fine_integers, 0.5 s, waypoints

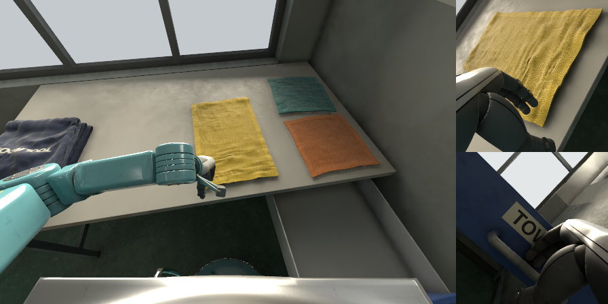R 33 -410 644, 61 10 -79, 78 13 61, 46, tips 15 16 125, 21 78 125, 4 77 125. L 376 65 823, -21 4 -98, -95 21 21, 50, tips 15 -14 125, 21 -80 126, 4 -79 126. Base. Head 0 55. Camera 159 0 1305, 57 0 -82, 0 -100 0
3302,-41010,64382,17006,20036,6876,4634,1534,1592,12471,2078,7767,12532,422,7687,12523,37566,6517,82278,18756,-23350,-2492,5020,1501,-1415,12469,2112,-7963,12559,372,-7907,12562,0,0,0,14,9586

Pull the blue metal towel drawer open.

1456,-41292,66832,16996,20031,6880,4899,1544,1604,12473,2071,7758,12535,370,8194,12587,37841,6567,82320,18804,-23304,-2492,5024,1507,-1426,12471,2118,-7923,12540,386,-7910,12623,6,-4,1,32,9568
